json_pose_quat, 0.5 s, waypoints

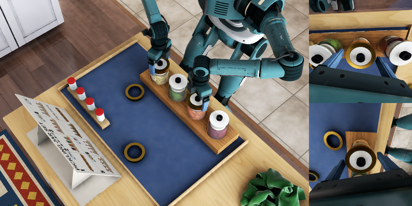R 429 16 143, 0 0 -100, -97 -25 0, 97. L 432 254 149, 0 0 -100, 27 96 0, 97. Base. Camera 1124 849 1497, -34 -43 -84, -76 65 -2
{"right": {"position": [0.429, 0.016, 0.143], "rotation": [0.000, -0.792, 0.611, 0.000], "gripper": 0.097}, "left": {"position": [0.432, 0.254, 0.149], "rotation": [0.001, 0.139, 0.990, 0.001], "gripper": 0.097}, "base": [0.000, 0.000, 0.000]}

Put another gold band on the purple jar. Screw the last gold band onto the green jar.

{"right": {"position": [0.473, 0.006, 0.181], "rotation": [0.001, -0.905, 0.425, 0.000], "gripper": 0.106}, "left": {"position": [0.494, 0.246, 0.177], "rotation": [0.069, -0.160, 0.985, -0.015], "gripper": 0.106}}
